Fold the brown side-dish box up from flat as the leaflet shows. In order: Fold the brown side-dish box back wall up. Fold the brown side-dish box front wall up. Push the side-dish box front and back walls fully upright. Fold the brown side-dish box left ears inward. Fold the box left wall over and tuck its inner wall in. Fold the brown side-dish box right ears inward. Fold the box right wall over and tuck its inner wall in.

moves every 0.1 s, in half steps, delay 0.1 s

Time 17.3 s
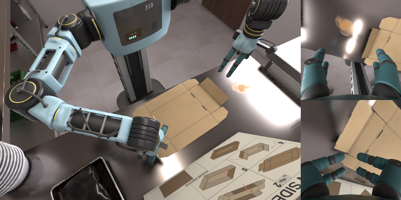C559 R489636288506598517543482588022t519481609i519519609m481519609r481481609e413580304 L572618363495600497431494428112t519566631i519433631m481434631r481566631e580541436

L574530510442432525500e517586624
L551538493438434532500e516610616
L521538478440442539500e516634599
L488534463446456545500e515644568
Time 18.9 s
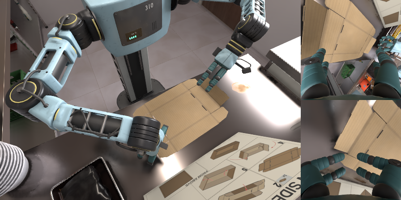C559 R489636288506598517543482588022t519481609i519519609m481519609r481481609e413580304 L538622342445576464459439432112t519566631i519433631m481434631r481566631e592590437

Re501500499 L441498512519546452500e491414394
L465502516519540449500e484408410
L488504519517532447500e477402425
L505502518517526447500e472404437
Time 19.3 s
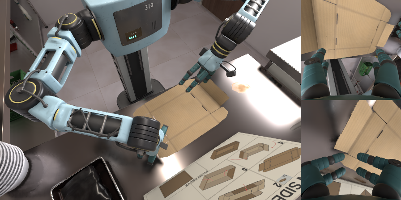C559 R489636288506598517543482588022t519481609i519519609m481519609r481481609e413580304 L529622344459590484431458441112t519566631i519433631m481434631r481566631e591579420

L519500518516518449500e469406451
L527496515513514452500e468414461
L531494514512510456500e470426471
L531492511511506463500e473440476
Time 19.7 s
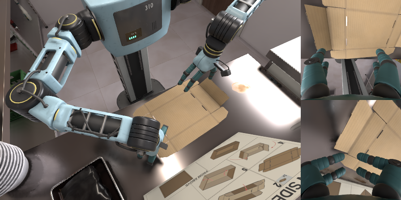C559 R489636288506598517543482588022t519481609i519519609m481519609r481481609e413580304 L532622347483598495417483446112t519566631i519433631m481434631r481566631e587564412

L527492509508504472500e477454483
L521494507504502479500e483466489
hold
hold
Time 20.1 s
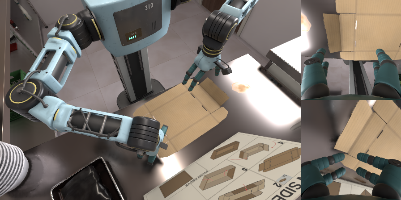C559 R489636288506598517543482588022t519481609i519519609m481519609r481481609e413580304 L537621348498600500415498448112t519566631i519433631m481434631r481566631e583556409

hold
hold
hold
R513500498501484499500 L496508493
R525504494503468500500 L491518483
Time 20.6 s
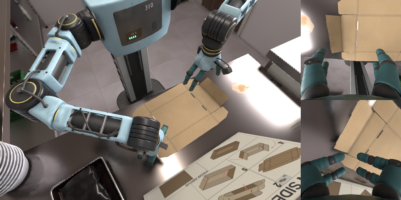C559 R489636288506598517543482588022t519481609i519519609m481519609r481481609e413580304 L537621348500600500415500448112t519566631i519433631m481434631r481566631e583555409

R545508491504454499500 L485530469
R559512490504448499500 L481540459
R565516496504448499500 L478546454500500500500
R568520502504446499500 L478550454
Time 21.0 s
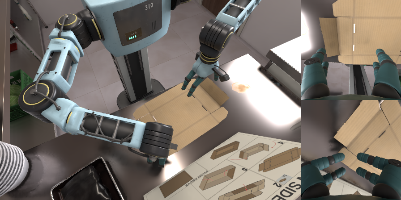C559 R495638287502598521522479595022t519481609i519519609m481519609r481481609e421581303 L535626343500600500415500448112t519566631i519433631m481434631r481566631e581556404

R568524510501446499500e591508510 L478552457
R568526516501446499500e595508514 L482556461
R567528520501448499500e589508519 L485562466
R567528520503448497500 L488564472
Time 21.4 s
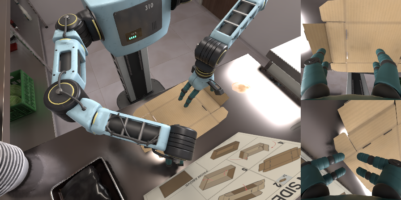C559 R507642288495597523491477597022t519481609i519519609m481519609r481481609e438583304 L532635336500600501415500448112t519566631i519433631m481434631r481566631e577561394

R565528521503446497500 L490558479
R563528521504446499500 L493550487499500499500
R554526522504446499500 L496542493
R544522518503450497500 L497538497
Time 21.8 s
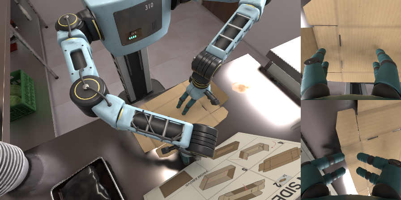C559 R515646291490597523467475591023t519481609i519519609m481519609r481481609e449585308 L531643333500600501415501448112t519566631i519433631m481434631r481566631e575564391

R527520512501462499500 L497538500
R513520510 L499536501
R503516506 L500532503i500501500
R500512500 Lt500499500
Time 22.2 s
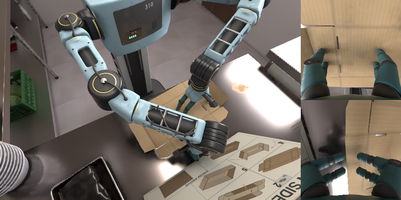C559 R520649293486596522450474582022t519481609i519519609m481519609r481481609e458587313 L531646332500600499415500448112t519567631i519432630m481433630r481566631e575566389

Li500502501
L500530503i500503501m500502501
hold
Lt500499501i500504502m500503502
hold
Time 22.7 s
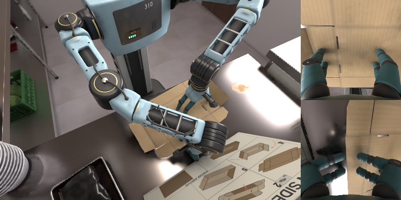C559 R520650293486597522449474582022t519481609i519519609m481519609r481481609e459588313 L531646332500600499415499448112t519566631i519432630m481432630r481566631e575567389

Li500505502
R501500499 Li500505502m500504502
R501500496 Lr500499501
Li500506503
Lm500505502
hold
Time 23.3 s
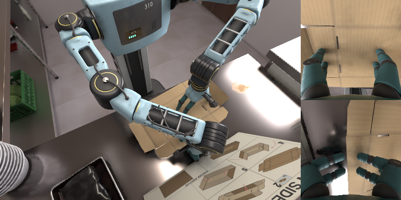C559 R520650293486597522449474582022t519481609i519519609m481519609r481481609e460588314 L531646332500600499415500448112t519566631i519432631m481433631r481566631e575566389

hold
R497504506 Li500507502m500505502
R493506510 Lt500498501
R490508516
R488506516 Li500507503m500505502
R489506514 Lm500506502r500498501
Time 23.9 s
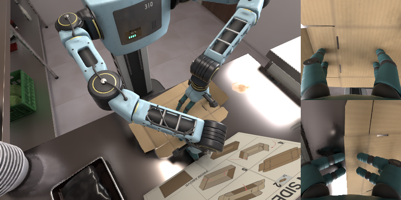C559 R519650294486597522449474582022t519481609i519519609m481519609r481481609e458588313 L531646332500600499415500448112t519567631i519433630m481433631r481567631e575566389

R492506511t500499501r500499501 Li500508503
hold
R493506507 Lm500506503
R494502506t500501500i500499500m500499500r500501500 Lt500497501
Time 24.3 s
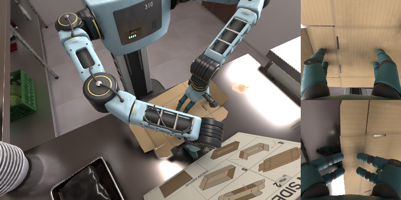C559 R518650295487597521449475582025t519478609i519519609m481519609r481478609e455588311 L531646332500600499415500448112t519567631i519433631m481433631r481567631e575566389

R494498506t500503498i500496498m500496498r500505498
R494494506t500506497i500493496m500493496r500508496 Li500509503m500507503r500497501
R494490506t500508496i500491495m500491495r500512494
R496486507r500511494
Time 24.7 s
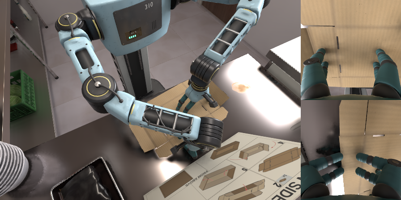C559 R518650295487597522449475582023t519478609i519516608m481516608r481477609e455587311 L531646332500600500415500448112t518567631i519433631m481433631r481567631e575566389

R496482510i500497499m500497499r500510495
R496480513t500503499i500502502m500502502r500506498
R493478516t500502500i500504503m500504503r500504499e484484493 Lt501497501
R495484514t500501500i500504503m500504503r500503500 Li500510504m500508503
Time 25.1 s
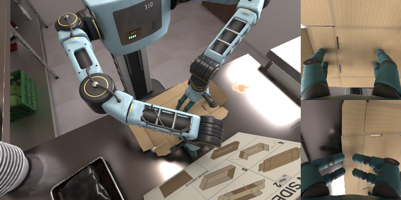C559 R518647295487597522450474583014t519480608i519511605m481511605r481480608e454586310 L530646332500600500414500449112t518567631i519433631m481433631r481566631e575566389

Ri500504502m500504502r500503499
Rr500503499 Lt501496502r500497502
Rt500502499r500503499
Ri500502501m500502501 Lm500509503
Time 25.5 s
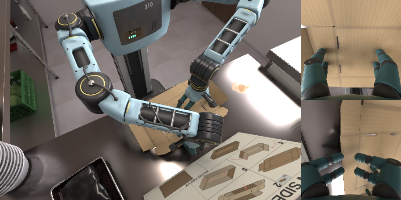C559 R517645297487597522450475583021t519478609i519515608m481515608r481478609e452584309 L530646332500600500414500449112t518567631i519433631m481433631r481567631e575566389

Rt500503499i500501500m500501500r500505498 Lm500509502
R499502507500500500500t500505498i500498499m500498499r500507497
R495496511 Li500511503
R488490519499502499500
R484482526497502497500 Lr500496501
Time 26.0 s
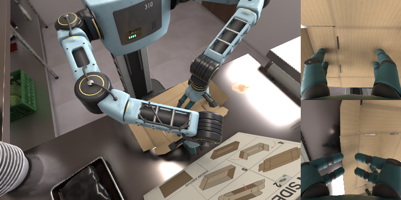C559 R517644297487597521450475583020t519479609i519515607m481515607r481478609e452584309 L530646333500600499414500449112t518567631i519433631m481434630r481567631e575566389

R479480533496502496500 Lm500508503
R477484539 Lt501495502
R474488542496500499500t500502500r500504499 Li500511504m500508504r500495502
R473496543i500502501m500502501r500502501
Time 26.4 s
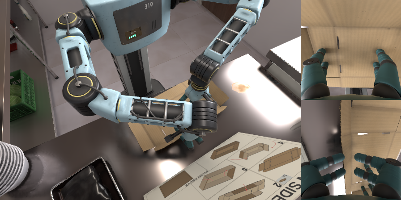C559 R514639301490598518450479584017t519481607i519514607m481514607r481482607e446582307 L530646333500600499414500449112t518567631i519434631m481434630r481567631e575566389

R473504543t500501501i500503501m500503501 Lt501494502
R474512542t500499502i500505502m500505502r500497502 Lr500495502
R475520540t500498503
R477526539r500496502e474508495 Lm500509503
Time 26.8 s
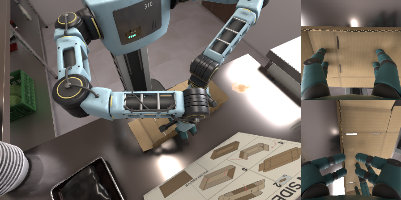C559 R510638308490598516450481585019t519482607i519517608m481517608r481483607e441582305 L530646333500600499414500449112t519566631i519434631m481433631r481567631e575566389

R479532533t500497504r500495503e477508495 Li500511504r500495502
R485528522t500496504 Le496510493
R492520511t500495504r500494504
Rt500494504 Lm500510503
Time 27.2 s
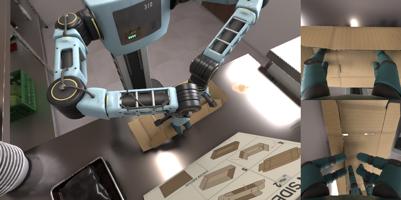C559 R507641313490598516450481584019t519484607i519519609m481519609r481482608e437582304 L530646333500600499414500449112t519566631i519433631m481433631r481566631e575567389

Rt500493505r500499501 Li500512504r500494502
Rt500493505r500501499
R501508496503500500500t500492505r500502499 Lm500510504r500494503
Lt501494502
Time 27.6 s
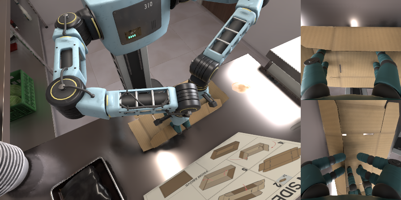C559 R507642314489598517450480585020t519483608i519519609m481519609r481479610e437582304 L530646333500600499414500449112t519566631i519434631m481434631r481567631e574566389

R501506496501500499500t500492504
R500488497494500494500t500491504
R496466504484500490500
R478458537476500485500
R456464577471500484500t500503498
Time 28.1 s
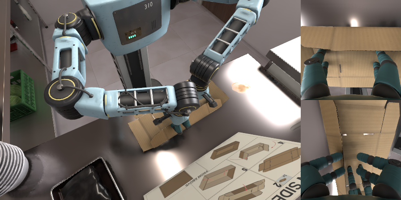C559 R507639314492599513450485585029t519474612i519519609m481519609r481480610e434580304 L530646332500600500414500449112t519566631i519434631m481434631r481567631e575566389

R438484607470500482500t500506497 Lt500494502i500512504r500493502
R430502622470500482500t500506497
R430528622470500482500
R434550612471500484500
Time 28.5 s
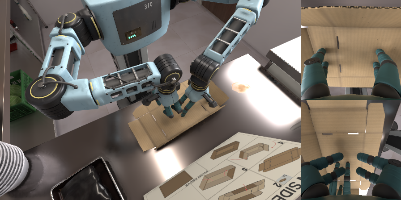C559 R498636329502600495450505586023t519479610i519519609m481519609r481480610e426578303 L530646332500600500414500449112t519566631i519433631m481433631r481566631e574566389

R449568584471500484500 Lm500511503
R470572554473498482500
R485560527480498486500 Li500513504
R496544510
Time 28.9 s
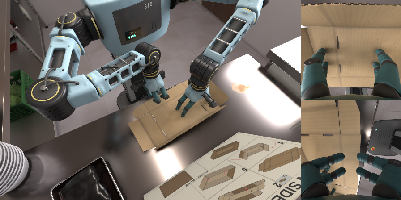C559 R491644340510598481451522584023t519480609i519519609m481519609r481480610e427581303 L530646332500600500414500449112t519566631i519434631m481434631r481566631e574566389

Lm500511504
hold
R501506499 Lt501494503
Lr500492503
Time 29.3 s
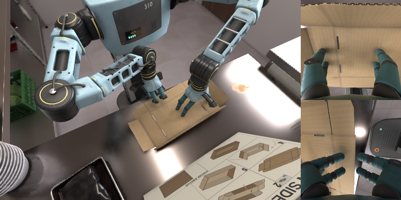C559 R490650342514596476451528583023t519480609i519519609m481519609r481480610e428583303 L530646333500600499414500449112t518566631i519434631m481434631r481567631e574566389

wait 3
Lt501493502
hold
R503502497
Lr500492504
hold
hold
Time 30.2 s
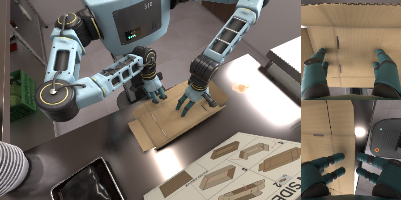C559 R490650342514596476451528583023t519480609i519519609m481519609r481480610e428583303 L530646333500600499414500449112t519566631i519434631m481434631r481566631e574566389

R503506491
R505508486
R511510480 Lr500491503
R512508479 Lt500493502
